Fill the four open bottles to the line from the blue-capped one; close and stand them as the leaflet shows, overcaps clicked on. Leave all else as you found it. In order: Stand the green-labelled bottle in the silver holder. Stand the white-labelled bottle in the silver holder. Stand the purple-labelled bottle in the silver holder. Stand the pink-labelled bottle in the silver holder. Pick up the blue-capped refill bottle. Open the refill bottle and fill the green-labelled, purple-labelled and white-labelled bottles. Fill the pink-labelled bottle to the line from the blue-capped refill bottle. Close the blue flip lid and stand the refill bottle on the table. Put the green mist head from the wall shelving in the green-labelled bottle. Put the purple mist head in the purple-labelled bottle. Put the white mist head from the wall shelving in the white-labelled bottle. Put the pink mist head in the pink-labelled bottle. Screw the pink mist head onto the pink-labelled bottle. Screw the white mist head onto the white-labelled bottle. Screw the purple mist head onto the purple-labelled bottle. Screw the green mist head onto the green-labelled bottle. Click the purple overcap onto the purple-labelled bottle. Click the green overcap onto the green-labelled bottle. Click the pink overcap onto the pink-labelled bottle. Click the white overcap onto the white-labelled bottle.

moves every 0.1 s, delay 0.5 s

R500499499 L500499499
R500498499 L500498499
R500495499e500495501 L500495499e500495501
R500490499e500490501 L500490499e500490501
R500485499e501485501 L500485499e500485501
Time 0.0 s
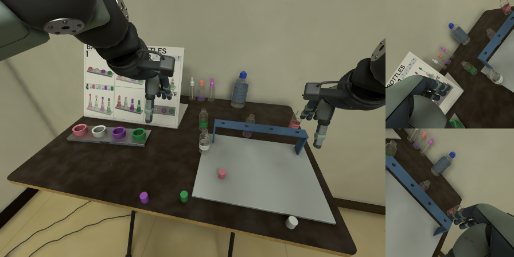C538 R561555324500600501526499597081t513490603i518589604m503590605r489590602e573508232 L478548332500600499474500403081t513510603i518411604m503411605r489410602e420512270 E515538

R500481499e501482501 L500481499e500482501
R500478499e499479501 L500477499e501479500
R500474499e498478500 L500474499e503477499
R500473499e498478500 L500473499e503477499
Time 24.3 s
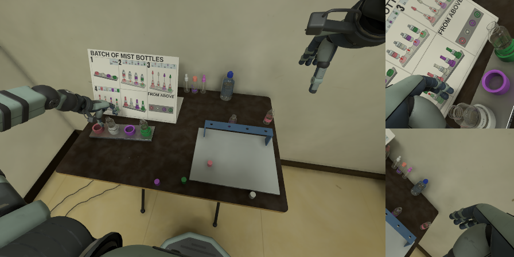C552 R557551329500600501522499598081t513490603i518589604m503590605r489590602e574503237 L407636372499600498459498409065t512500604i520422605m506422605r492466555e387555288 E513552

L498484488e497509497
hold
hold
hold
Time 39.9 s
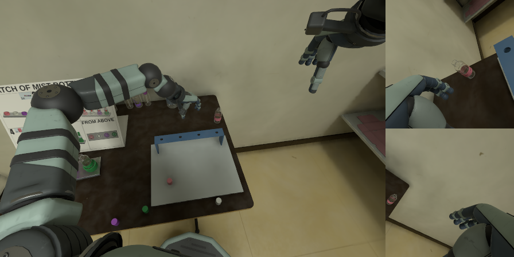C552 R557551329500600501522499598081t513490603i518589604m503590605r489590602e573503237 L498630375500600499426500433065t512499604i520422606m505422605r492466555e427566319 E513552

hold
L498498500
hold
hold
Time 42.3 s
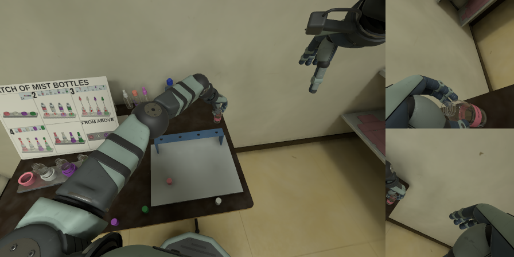C552 R557551329499600501522499598081t513490603i518589604m503590605r489590602e573503237 L527644388500600500423500437029t513481605i520440606m505440605r492466555e470577317 E513552

Lr500500498
Lr500500498
L499498498r500500498
L497486497
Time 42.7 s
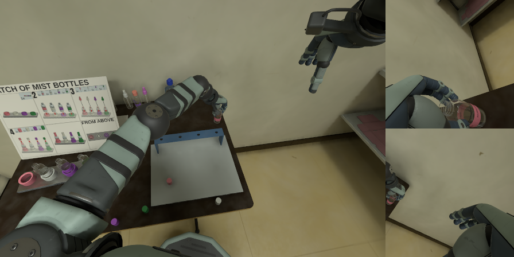C552 R557551329499600501522499598081t513490603i518589604m503590605r489590602e573503237 L527645388500600500423500437027t513481604i520441605m505442605r492466554e471578317 E513552

L494474494r500500498
L484465487
L476462480
L469458475r500499498
L465456471e445475498
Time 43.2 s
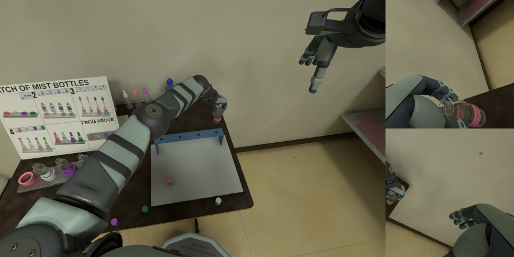C552 R557551329499600501522499598081t513490603i518589604m503590605r489590602e573503237 L527645388500600500423499437027t513481604i520441605m505442605r492466551e471578317 E513552

L462454469e446477493
L461454468e450478488
L459456467r500499499e452480484
L456459466
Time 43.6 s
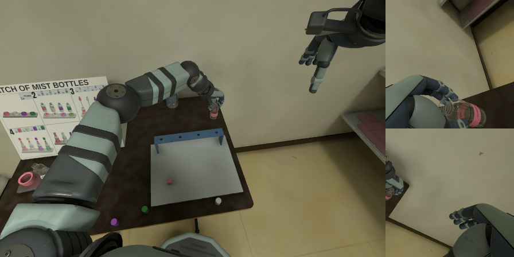C552 R557551329499600501522499598081t513490603i518589604m503590605r489590602e573503237 L520630382500600501423500437027t513481604i520441605m505442605r492466549e454567321 E513552

L453467465
L448477464
L445487464
L442493464
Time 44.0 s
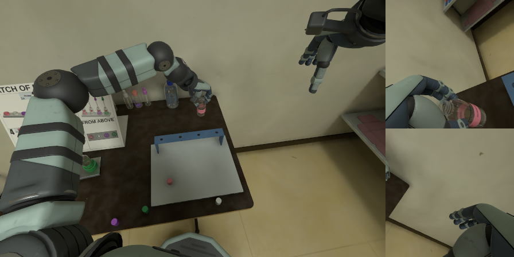C552 R557551329499600501522499598081t513490603i518589604m503590605r489590602e573503237 L503610369500600501423501437027t513481604i520441605m505442605r492465547e430556318 E513552

L442498465
L441500465
L441500467498500500500
L440500470
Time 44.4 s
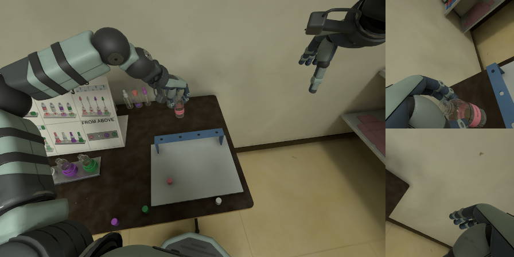C552 R557551329499600501522499598081t513490603i518589604m503590605r489590602e573503237 L482598354500600501423501437027t513481604i520441605m505442605r492464547e408551308 E513552

L441500474
L445499478
L450499482499501500500
Re499500501 L463500488e493508477
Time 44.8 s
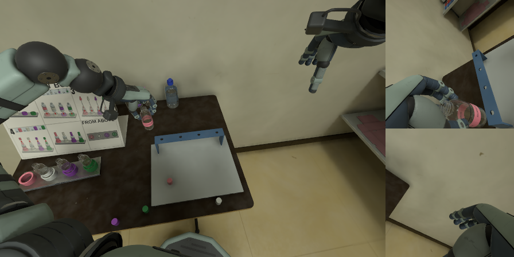C552 R557551330500600501522499598081t513490603i518589604m503590605r489590602e573503237 L457597340500600501423501436027t513481604i520441605m505442605r492464547e387557289 E513552

L475499493e497499483
L478499494e497495484
L479498494e497496485
L481498495e498497488
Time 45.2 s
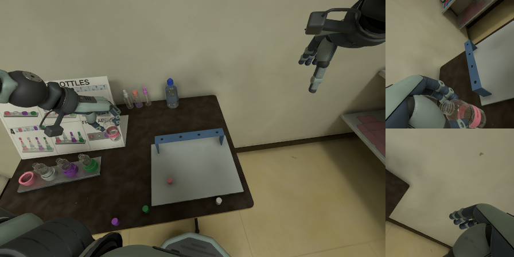C552 R557551330500600501522499598081t513490603i518589604m503590605r489590602e573503238 L432597329500600501423501436027t513481604i520441605m505442605r492464547e376568271 E513552

L481499495e498497489
L477500495e498496487
L460500494e499490482
L442500492e500481478
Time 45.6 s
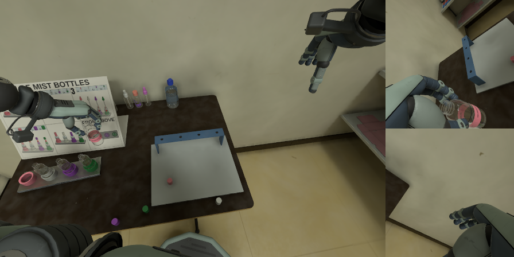C552 R557551330500600501522499598081t513490603i518589604m503590605r489590602e573503238 L421597326500600500422500437027t513481604i520441605m505442605r492464547e374570262 E513552

L436499491e502475482
L437499491e504472490
L444499492e506470498
L450499493e508469506
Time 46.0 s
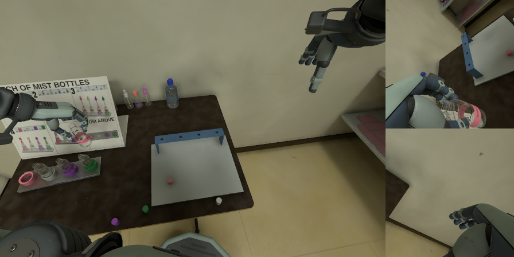C552 R557551330500600501522499598081t513490603i518589604m503590605r489590602e573503238 L410597325500600500422500437027t513481604i520441605m505442605r492464547e373568256 E513552

L453502493500499501500e509471514
L449511492e511473521
L446521491e510481526
L452536488e503499521
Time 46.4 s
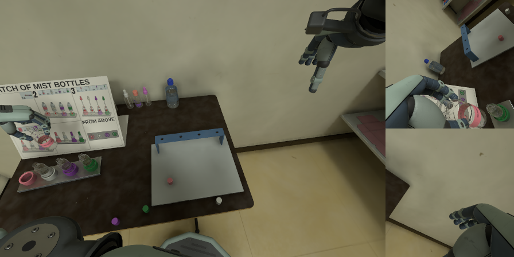C552 R557551330500600501522499598081t513490603i518589604m503590605r489590602e574503238 L383597322501600500422501437027t513481604i520441605m505442605r492464547e374558249 E513552

L462550487e495518512
L470559488e491529508
L476559488500500501500
L483549491
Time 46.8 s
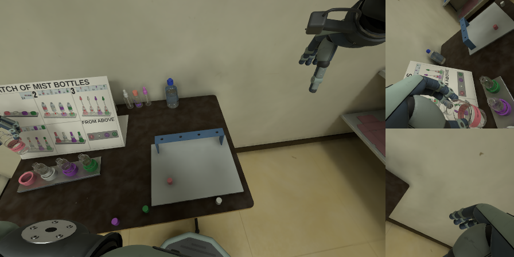C552 R557551330500600501522499598081t513490603i518589604m503590605r489590602e573503238 L359601319501600500423501436027t513481604i520441605m505442605r492464547e379544257 E513552

L489535494
L494518496
L499506498
hold
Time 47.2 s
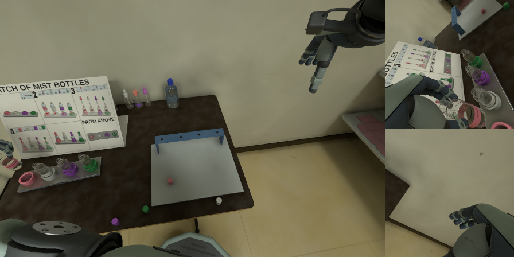C552 R557551330500600501522499598081t513490603i518589604m503590605r489590602e574503238 L345622314501600500423500437027t513481604i520441605m505442605r492464547e377550261 E513552

L502499498
hold
L501500499
L503503500500500499500
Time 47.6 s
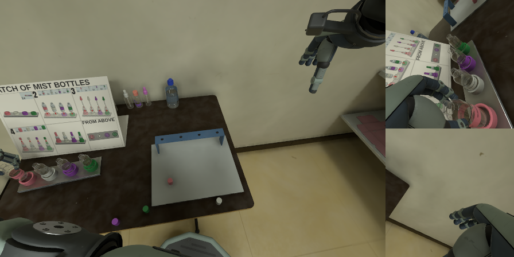C552 R558551330500600501522499598081t513490603i518589604m503590605r489590602e574503238 L341635312500600500423500437027t513481604i520441605m505442605r492464547e376562264 E513552

L504507500499500498500
L504509499499500498500
L502510499
L501511499
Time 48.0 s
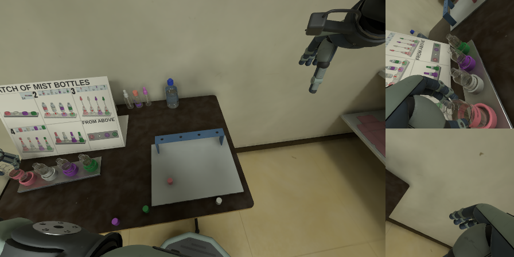C552 R558551330500600501522499598081t513490603i518589604m503590605r489590602e574503238 L341635312500600500423500437027t513481604i520441605m505442605r492464547e375562264 E513552

L501511498
hold
L501501499
hold
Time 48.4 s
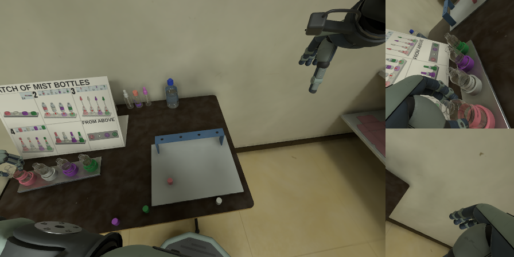C552 R558551330500600501522499598081t513490603i518589604m503590605r489590602e574503238 L342639313502600499423501437027t513481604i520441605m505442605r492464547e375565266 E513552

hold
Lt500489498i499506499m500506498r500499500
Lt500496500i499502500m500502500r500499500
Lt500501500i500499500m500499500r500501500
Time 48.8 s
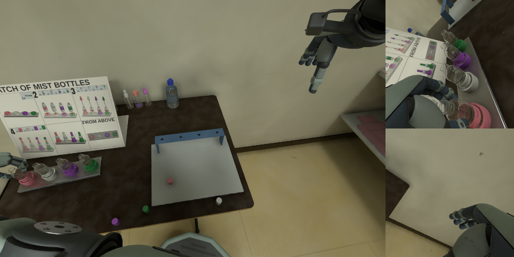C552 R558551330500600501522499598081t513490603i518589604m503590605r489590602e574503238 L342642313502600499423501437027t513481604i521441605m505442605r492464547e375567266 E513552

Lr500501500
Li500499500m500499500
Lt500501500i500499500m500499500
Lt500503500i500497500m500497500
Lt500507500i500493500m500492500r500501503
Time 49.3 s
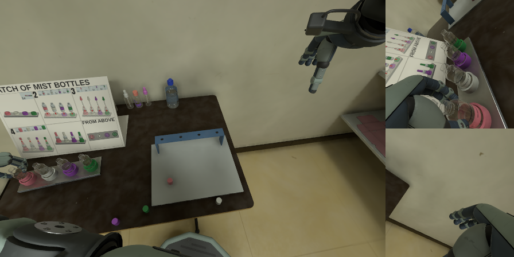C552 R557551330500600501522499598081t513490603i518589604m503590605r489590602e574503238 L342642313502600499423501437028t513482604i520441605m505442605r492464546e375567266 E513552

Lt500509500i500490500m500490500r500501504
Lt500511500i499489500m500488500r500501505
Lt500511500i499489500m500489500r500501505
Lm500492500r500500505
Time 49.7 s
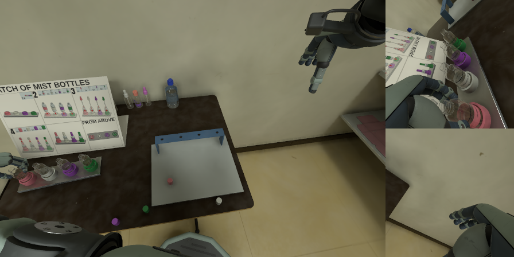C552 R558551330500600501522499598081t513490603i518589604m503590605r489590602e574503238 L342642313502600499423501437032t513484604i521439605m505440605r492465547e375567266 E513552

hold
hold
Li500499500
L501498498
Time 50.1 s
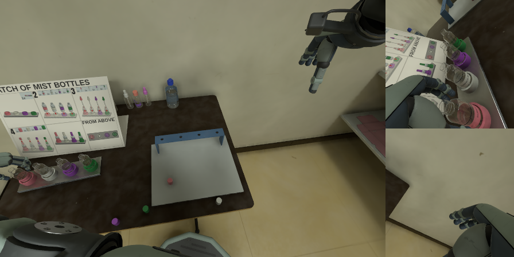C552 R558551330500600501522499598081t513490603i518589604m503590605r489590602e574503238 L342642313502600499423501437053t513494604i520428605m505428605r492466551e375567266 E513552

hold
L502498499
L502498499
L501498499
L501495498
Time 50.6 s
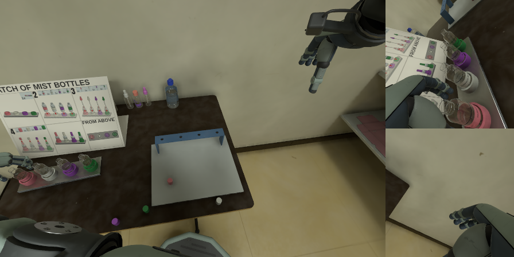C552 R558551330500600501522499598081t513490603i518589604m503590605r489590602e574503238 L342642313502600499423501437065t513500604i520422605m505422605r492466555e375567266 E513552

L503481499
L508467500
L528467504500501500500
L551475508500502500500
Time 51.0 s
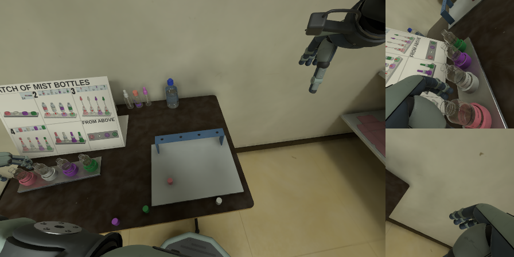C552 R558551330500600501522499598081t513490603i518589604m503590605r489590602e574503238 L342642313502600499423501437065t513500604i520422605m505422605r492466555e375566266 E513552

L562482509500503500500
L566486509500504500500
L566489510
L567489511501503499500
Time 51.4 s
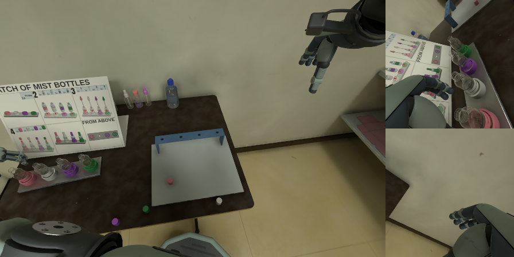C552 R558551330500600501522499598081t513490603i518589604m503590605r489590602e574503238 L344633313502600499423501437065t513500604i520422605m505422605r492466555e376560264 E513552

L567489511501504499500
L567488511500504500500
L568488512500503500500
L567488511501503500500
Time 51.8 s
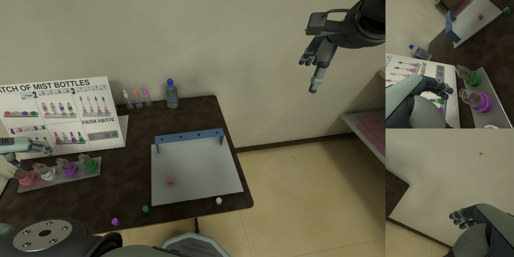C552 R558551330500600501522499598081t513490603i518589604m503590605r489590602e574503238 L371625318501600499420500440065t513500604i520422605m505422605r492466555e376552250 E513552

L567488511501503499500
L567489510500503499500e499528536
L566489511500503500500e501536547
L566489511500503500500
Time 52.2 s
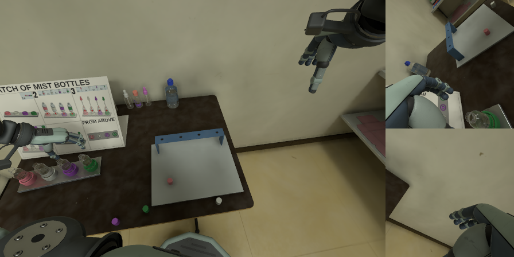C552 R557551330500600501522499598081t513490603i518589604m503590605r489590602e573503238 L399621323501600499417500444065t513500604i520422605m505422605r492466555e375553246 E513552

Re500500501 L567488511500503500500e518524561
L567488510500503500500e526511560
L566487510501504501500e532499559
L563489509e535492553
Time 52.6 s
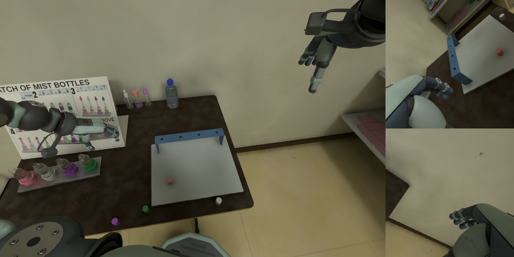C552 R557551330500600501522499598081t513490603i518589604m503590605r489590602e573503238 L431616329501600500415500448065t513500604i520422605m505422605r492466555e374566262 E513552

L551491508501502500500e531491540
L537493505501502500500e524491527
L519496502
hold
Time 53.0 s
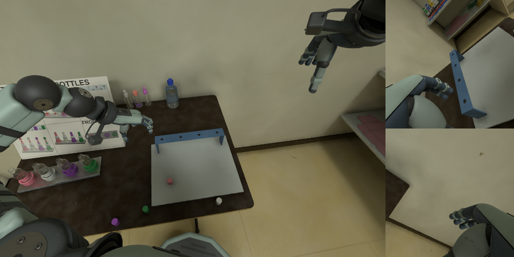C552 R557551330500600501522499598081t513490603i518589604m503590605r489590602e573503238 L456612333501600499413500451065t513500604i520422605m505422605r492466555e381572282 E513552

L500499499
hold
hold
hold
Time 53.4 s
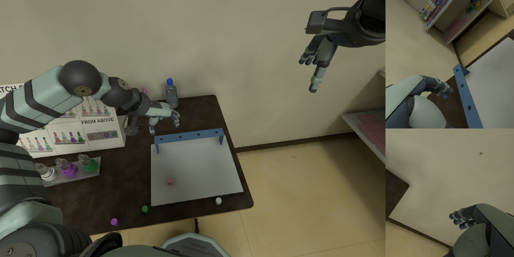C552 R557551329500600501522499598081t513490603i518589604m503590605r489590602e573503237 L475608337500600500411500454065t513500604i520422605m505422605r492466555e394567300 E513552

L501499499
L502499500
hold
hold
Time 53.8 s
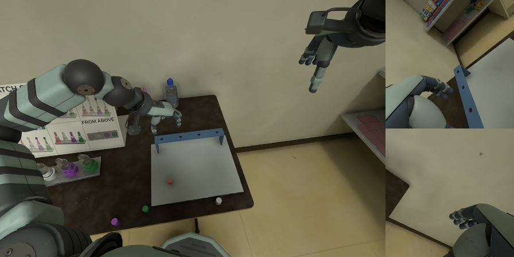C552 R557551330500600501522499598081t513490603i518589604m503590605r489590602e573503237 L476608337500600500411500454065t513500604i520422605m505422605r492466555e395568301 E513552

hold
B500501502
B500506509
B499513521
